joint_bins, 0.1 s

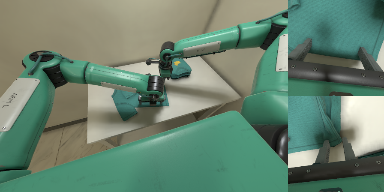R joints 109 51 -122 115 -87 69 -15, 520 -260 45, 1 -1 -100, 97 -24 1, 30. L joints 89 -3 -103 107 -109 80 -80, 410 -151 16, 24 -6 -97, -24 -97 0, 110. Torso joints 530. Camera 123 -23 530, 54 -16 -82, -29 -96 0

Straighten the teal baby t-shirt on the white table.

127 127 128 127 128 127 128 70 128 128 128 128 128 128 128 255 128
